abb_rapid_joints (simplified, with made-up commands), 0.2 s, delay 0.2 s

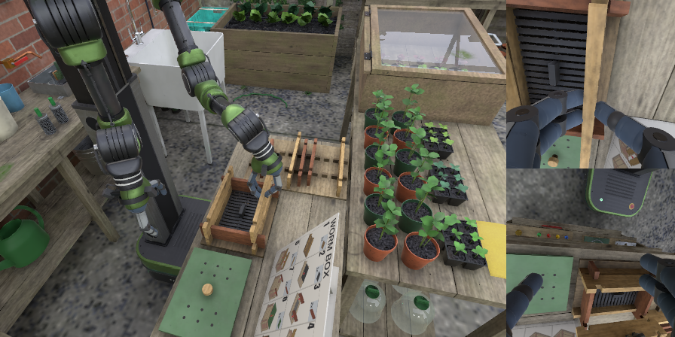R joints 47 -9 138 -7 -105 -154, 288 -423 215, 3 28 -96, -26 93 26, 100, tips 0 -59 146, 12 58 147, -12 58 147. L joints -46 35 65 -22 -70 -129, 542 -237 143, -7 -14 -99, 100 -1 -7, 7, tips 0 11 144, 12 -13 146, -12 -13 146. Torso joints 755. Base. Camera 697 -822 864, -21 67 -71, 97 26 -4
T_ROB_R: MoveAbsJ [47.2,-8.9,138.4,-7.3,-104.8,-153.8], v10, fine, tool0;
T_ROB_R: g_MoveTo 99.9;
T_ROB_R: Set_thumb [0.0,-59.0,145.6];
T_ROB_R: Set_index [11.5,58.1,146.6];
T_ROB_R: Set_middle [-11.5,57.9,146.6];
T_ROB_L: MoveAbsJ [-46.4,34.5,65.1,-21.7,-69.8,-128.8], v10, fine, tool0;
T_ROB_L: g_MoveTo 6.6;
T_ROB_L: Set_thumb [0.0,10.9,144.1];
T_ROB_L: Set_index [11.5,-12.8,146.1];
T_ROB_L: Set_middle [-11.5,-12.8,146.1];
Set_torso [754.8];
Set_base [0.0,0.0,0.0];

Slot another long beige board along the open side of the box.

T_ROB_R: MoveAbsJ [47.2,-8.9,138.5,-7.3,-104.8,-153.8], v10, fine, tool0;
T_ROB_R: g_MoveTo 100.2;
T_ROB_R: Set_thumb [0.0,-59.3,145.6];
T_ROB_R: Set_index [11.5,58.4,146.4];
T_ROB_R: Set_middle [-11.5,58.3,146.6];
T_ROB_L: MoveAbsJ [-46.0,35.5,62.1,-21.0,-68.8,-129.2], v60, fine, tool0;
T_ROB_L: g_MoveTo 0.0;
T_ROB_L: Set_thumb [0.0,-1.6,138.6];
T_ROB_L: Set_index [11.5,-1.5,141.7];
T_ROB_L: Set_middle [-11.5,-1.4,141.6];
Set_base [0.1,0.2,0.0];
